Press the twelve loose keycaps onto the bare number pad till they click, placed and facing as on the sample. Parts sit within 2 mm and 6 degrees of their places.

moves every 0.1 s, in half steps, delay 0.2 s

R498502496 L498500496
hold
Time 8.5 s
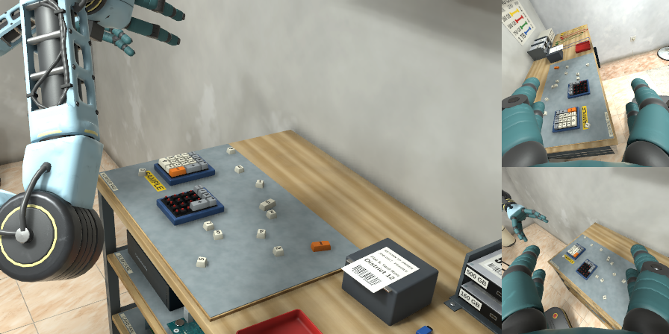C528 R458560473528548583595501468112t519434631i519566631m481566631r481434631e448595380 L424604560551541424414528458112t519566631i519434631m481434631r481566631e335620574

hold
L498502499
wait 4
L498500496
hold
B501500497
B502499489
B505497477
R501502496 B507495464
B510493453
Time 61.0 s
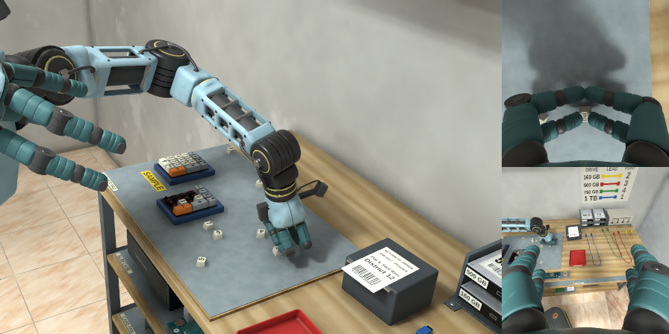C528 R462560377578548540545501411112t519434631i519566631m481566631r481434631e389595317 L526672487519598508534501406000t519506608i519492608m481489608r481511609e460600533

L481486506500512500500
L480488508500514500500i500502499m500502499
L477488509500516500500
L475490512500518500500
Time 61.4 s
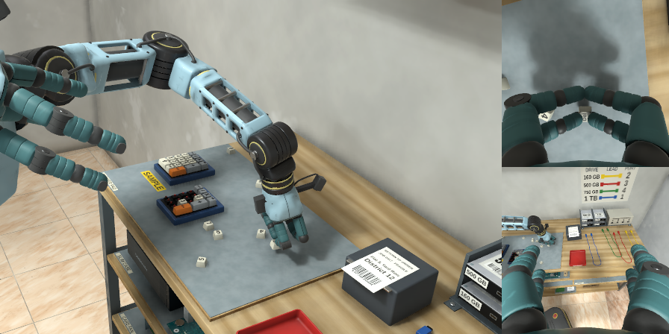C528 R461560377578548540545501411112t519434631i519566631m481566631r481434631e389595317 L524669487520598507530501404000t519506608i519492608m481489608r481511608e459596534

L472490512500520500500
L470490511499520502500
L470490511499522502500
L468492512500522500500
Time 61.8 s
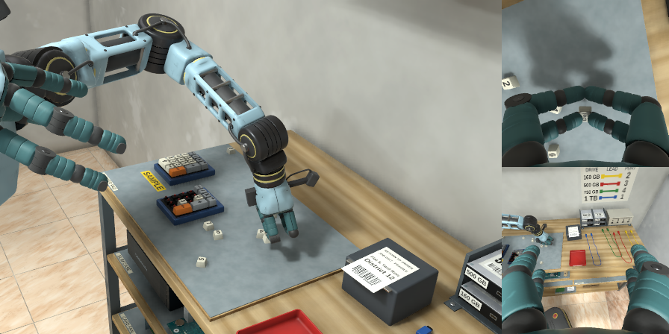C528 R461560377578548540545501411112t519434631i519566631m481566631r481434631e389595317 L521667489521598505520501402000t519506608i519493608m481489608r481511609e457588536

L468490512500522500500
L468490512500522500500
L468490512499522502500
L467492514499522502500
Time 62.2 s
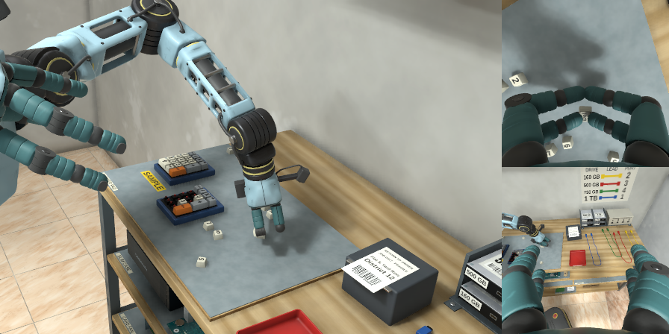C528 R462560377578548540545501411112t519434631i519566631m481566631r481434631e389595317 L516665491521598502507501400000t519506608i519493608m481489608r481511609e454578537

L467492514500522500500
L467492514500522500500
L467494514500522500500
L467496514500522500500
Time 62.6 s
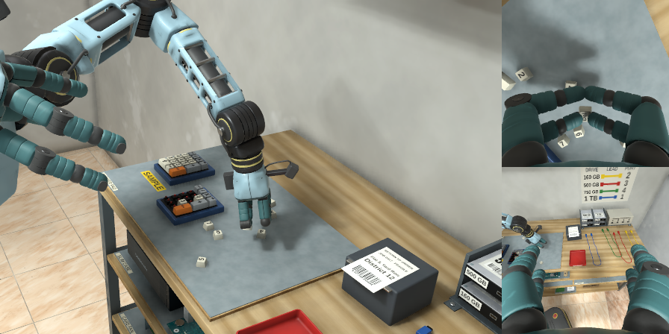C528 R461560377578548540545501411112t519434631i519566631m481566631r481434631e389595317 L510663493521598499494500400000t519506608i519493608m481489608r481511609e450570537

L468498512500522500500
L468498512502522501500
L468500512501522503500
L468500512500522500500
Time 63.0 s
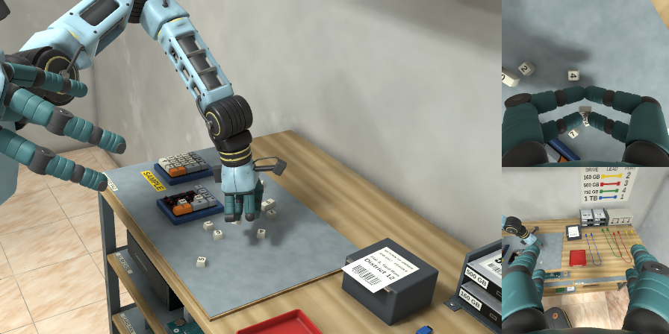C528 R461560377578548540545501411112t519434631i519566631m481566631r481434631e389595317 L505662495521598496480500402000t519506608i519493608m481489608r481511609e447564537

L468502512500522500500
L466502511500522500500
L467500514500522500500
L468500512500522500500
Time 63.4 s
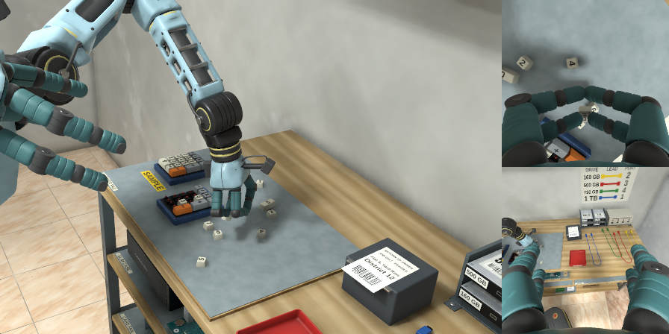C528 R461560377578548540545501411112t519434631i519566631m481566631r481434631e389595317 L500662497520598494468500405000t519506608i519493608m481489608r481511609e443559537

L467500514500522500500
L465502512502522501500
L465502512500522500500
L465502512499522502500
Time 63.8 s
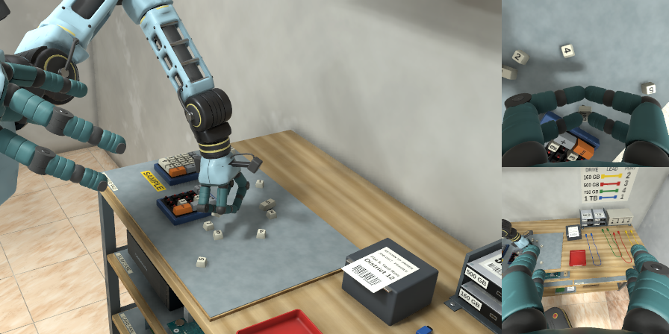C528 R461560377578548540545501411112t519434631i519566631m481566631r481434631e389595317 L495662500519598491456501410000t519506608i519493608m481489608r481511609e439556536

L466502511499522502500
L468502512500520500500
L468502512500520500500
L468502512500520500500
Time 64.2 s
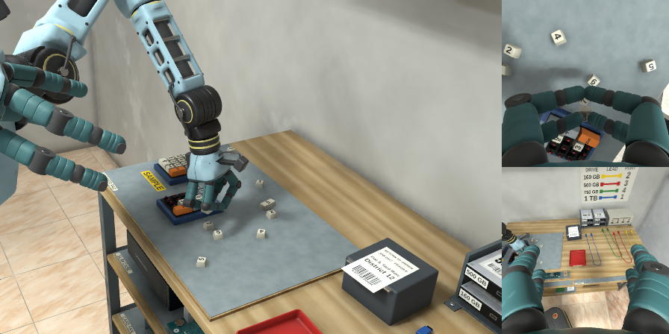C528 R461560376578548540545501411112t519434631i519566631m481566631r481434631e389595317 L489662502518598488444500417000t519506608i519493608m481489608r481511609e436553536

L468502512502522501500
L468502512502522501500
L468500512500520500500
L468502512500520500500
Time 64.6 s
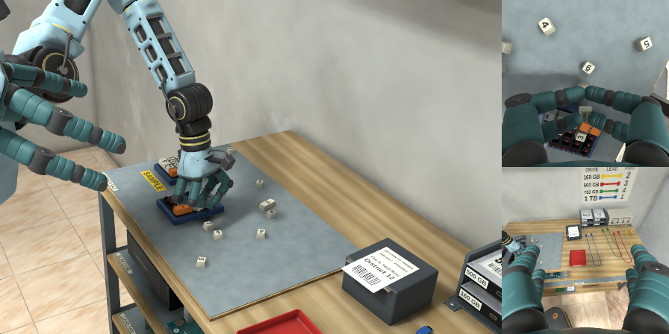C528 R461560376578548540545501411112t519434631i519566631m481566631r481434631e389595317 L484662504516598486434500425000t519506608i519493608m481489608r481511609e432551536

L468502512500520500500
L469502510500520500500
L470502511500518500500
L470504511500518500500
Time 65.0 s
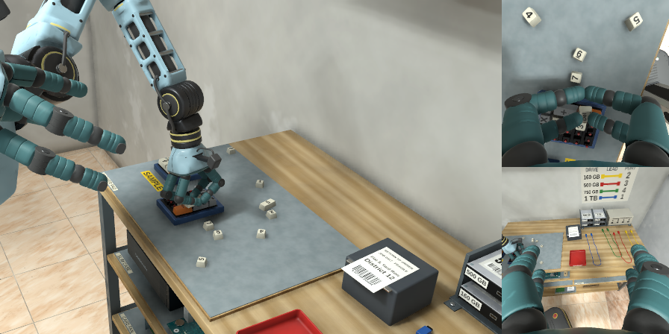C528 R461560376578548540545501411112t519434631i519566631m481566631r481434631e389595317 L479662506515598485426501433000t519506608i519493608m481489608r481511609e428550536

L473506511502516501500
L474506509502516501500
L477506509500514500500
L481506506499512502500
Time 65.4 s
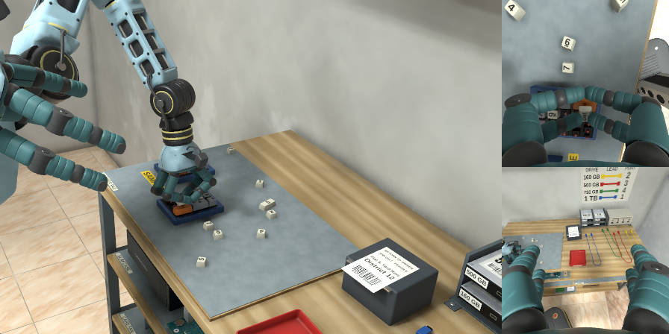C528 R461560376578548540545501411112t519434631i519566631m481566631r481434631e389595317 L474663508513598483419501442000t519506608i519493608m481489608r481511609e424549536

L487504505
L491502503500504500500
hold
L497502501
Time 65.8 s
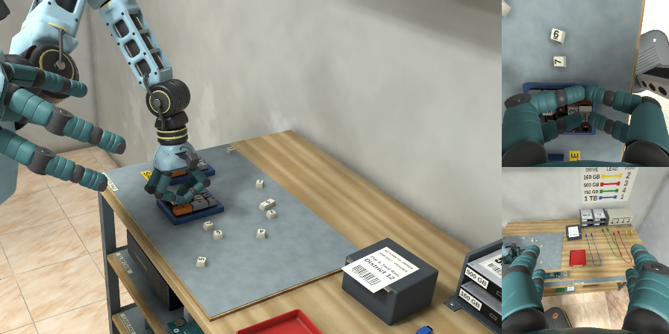C528 R461560376578548540545501411112t519434631i519566631m481566631r481434631e389595317 L471663509511598482415500448000t519506608i519493608m481489608r481511609e421550537

L498502499
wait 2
L498506499
L498512499
L498516499
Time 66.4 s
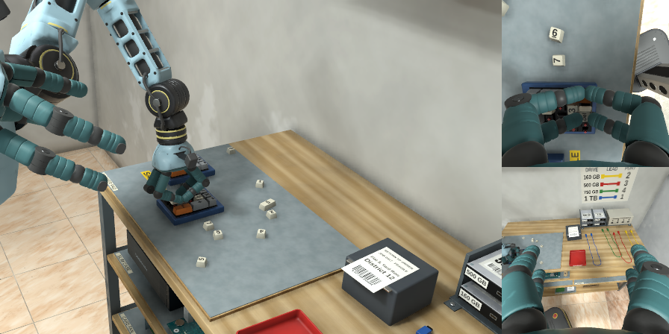C528 R461560376578548540545501411112t519434631i519566631m481566631r481434631e389595317 L471663509511598482414500448000t519506608i519493608m481489608r481511609e421550537

L498518499
L497516501
L497514501
Lt500502500i500499500m500500499r500499500
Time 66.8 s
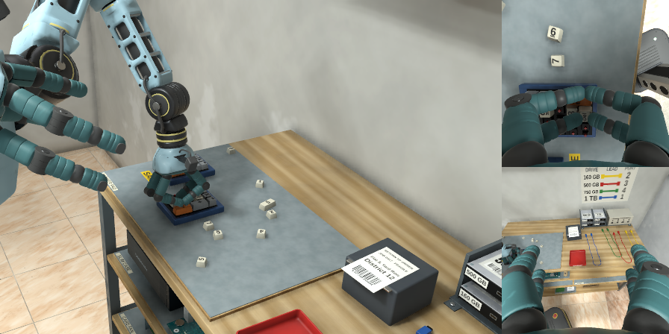C528 R461560376578548540545501411112t519434631i519566631m481566631r481434631e389595317 L471665509511598482414500448000t519506608i519493608m481489608r481511609e423551537

Lt500506500i500496500m500498500r500502500
Lt500508501i500493501m500496501r500504501
hold
hold
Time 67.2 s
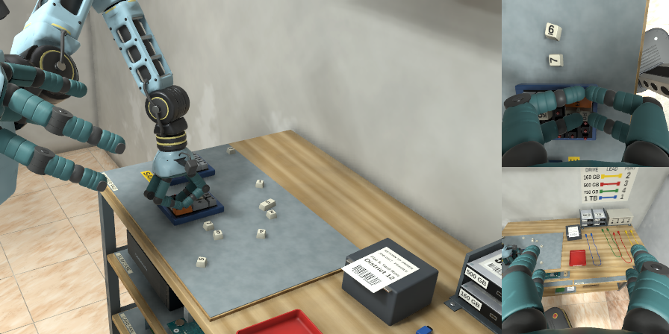C528 R461560376578548540545501411112t519434631i519566631m481566631r481434631e389595317 L471667509511598482414500448000t519508609i519492608m481489608r481511608e425551537

hold
L498496499498500499500m500498501
L498490499497500498500
L498490499m500498501
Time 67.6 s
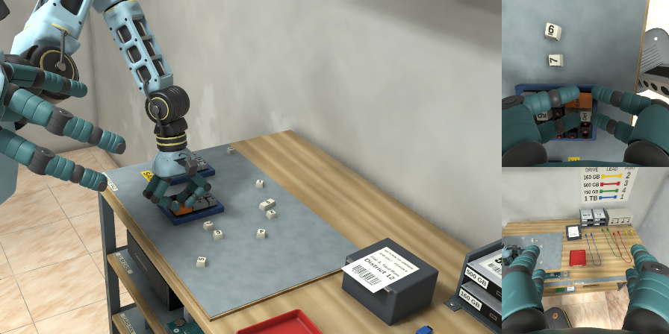C528 R461560376578548540545501411112t519434631i519566631m481566631r481434631e389595317 L471667509511598482414500448012t519514609i519486609m481487608r481514609e425551537

L496494499497500498500m500499501
hold
L498500499
Lm500501500
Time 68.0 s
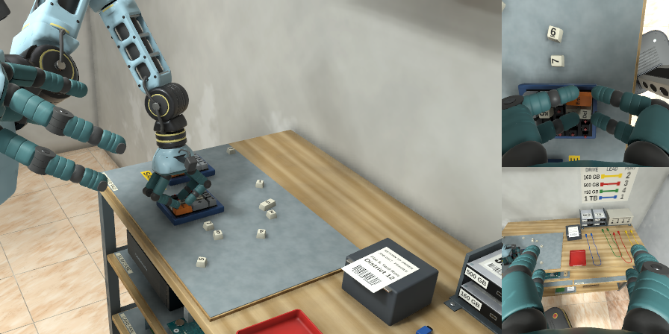C528 R461560377578548540545501411112t519434631i519566631m481566631r481434631e389595317 L471665509512597481414500448012t519514609i519486609m481485609r481514609e422551538

Lt500495500i500505500m500506500r500495500
hold
L498502499498500499500t500495500i500505500m500505500r500495500
L499502497497500498500t500495500i500505500m500506500r500495500
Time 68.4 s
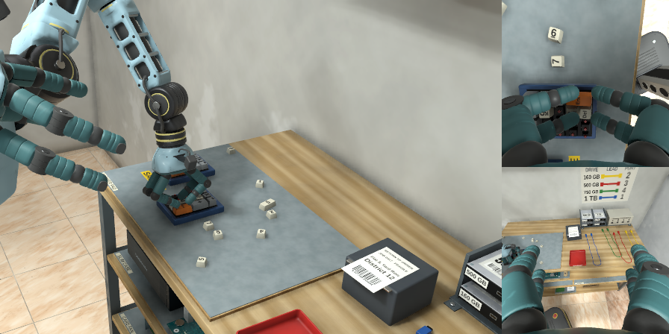C528 R461560376578548540545501411112t519434631i519566631m481566631r481434631e389595317 L471665509512597480414500448011t519513610i519486609m481486610r481514609e422551538

Lt500495500i500505500m500506500r500495500
L499508497497500498500i500505500r500495500
L499514497t500498498i500503498m500503498r500497498
L498522496t500497498i500504497m500503497r500496497
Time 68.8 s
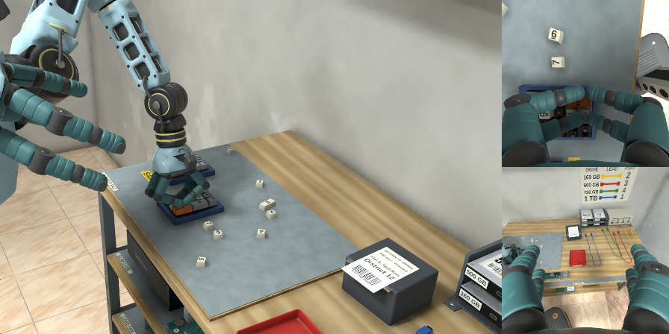C528 R461560376578548540545501411112t519434631i519566631m481566631r481434631e389595317 L471665509513597479414500448000t519507610i519492609m481493610r481508609e421552538

L498526496
L498528496m500503499r500497499
L499528497i500503498m500502500r500498500
L500526500t500498498
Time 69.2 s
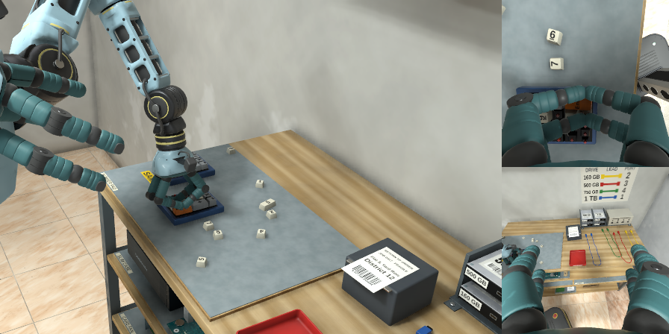C528 R461560376579547540545501411112t519434631i519566631m481566631r481434631e389595317 L471667508514597478414501448000t519505609i519493609m481494607r481506607e423552538

Li500502498r500499502
Lt500499498m500501503
Lt500499499r500500504
Lr500500504
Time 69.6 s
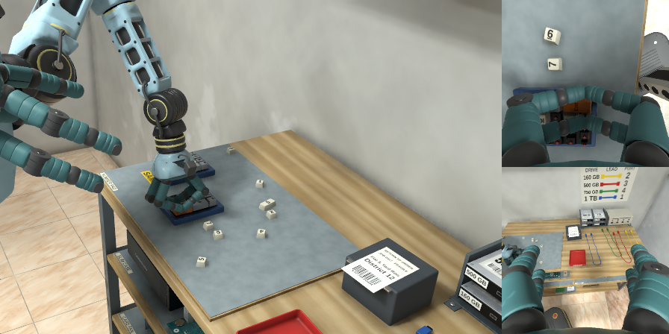C528 R461561376579547540545501411112t519434631i519566631m481566631r481434631e389595317 L471668508513597480414501448000t519505609i519493609m481494604r481506604e425553538

Lt500499499m500500504
L500512500
L500502500r500501504
L500486500m500499504
L506472495496502499500t500499499i500501498
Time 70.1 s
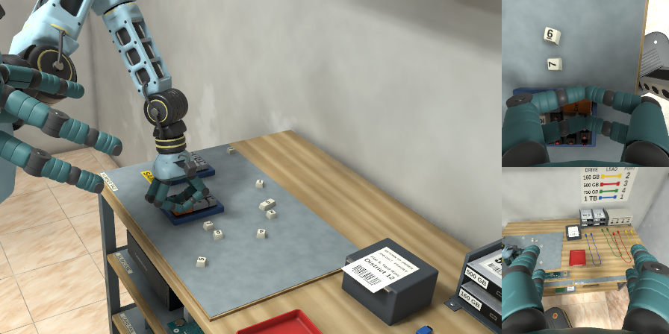C528 R461561376579547540545501411112t519434631i519566631m481566631r481434631e389595317 L471668508513597480414501448000t519506609i519493609m481494604r481506604e425553538

L527472475498510499500t500502499i500498499m500496502r500504502
L553482451502522501500t500508500i500493500m500492501r500508501
L586504428506534502500t500511501i500490501m500489502r500511502
L605522414506538502500m500491501
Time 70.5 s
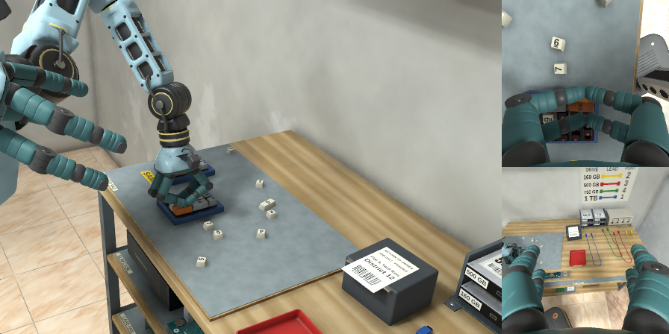C528 R461560377578548540545501411112t519434631i519566631m481566631r481434631e389595317 L474664506513597478413500451000t519507608i519492608m481492608r481509608e422552538

L592530425504532501500m500495501r500505501
L566526446503522499500i500498500r500501500
L532516471501512498500
Lm500501500
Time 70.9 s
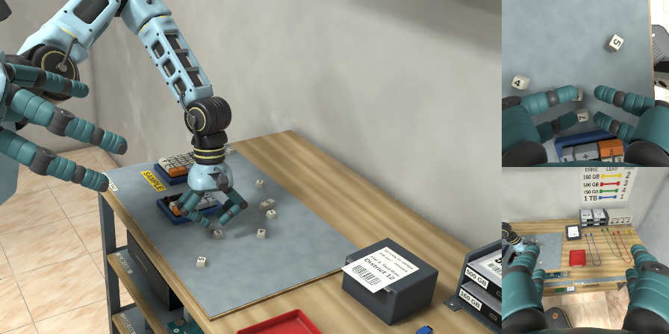C528 R462561376578548540545501411112t519434631i519566631m481566631r481434631e389595317 L490667494506598479405499470018t519517610i519483609m481482609r481518609e438562540

Lt500499500r500499500
hold
Li500501500m500501500r500499500
Lr500499500
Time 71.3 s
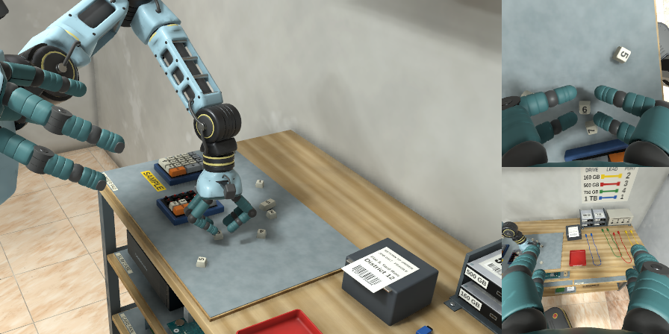C528 R461560377579548540545501411112t519434631i519566631m481566631r481434631e389595317 L492668491506598479404500473018t519517610i519483609m481483609r481517609e443567540

L497510501
L497520501
L499528502
L500528500t500495500i500505500m500505500r500495500
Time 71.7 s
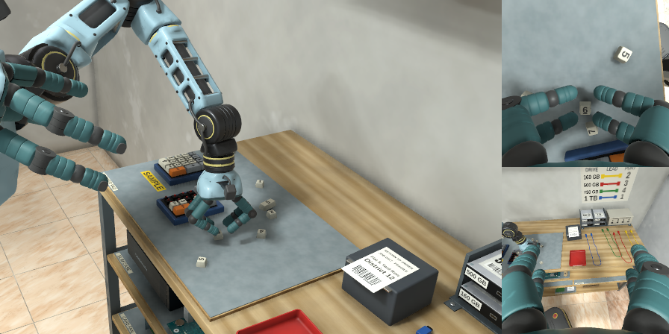C528 R461560377578548540545501411112t519434631i519566631m481566631r481434631e389595317 L493669491506598479404500473016t519516610i519484609m481484609r481516609e443567540

L498520499
L498512499t500495500i500505500m500505500r500495500
Lt500494500i500505500m500505500r500495500
Lt500495500i500505500m500499500r500501500
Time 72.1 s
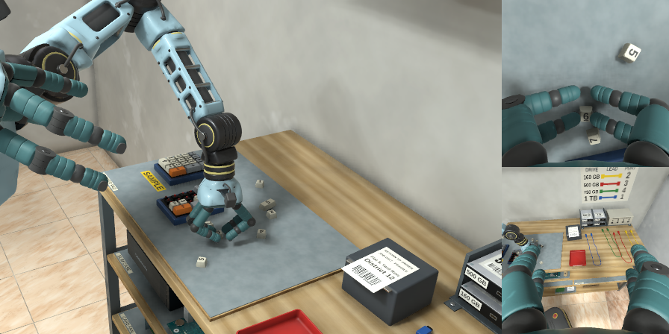C528 R462560377578548540545501411112t519434631i519566631m481566631r481434631e389595317 L493673491506598479404500473009t519512610i519488609m481487609r481513609e445570540

Lt500494500i500505500m500499500r500501500
Li500505500
Lt500499498i500501498m500503498r500497498
Lt500500498i500501498m500504499r500496499
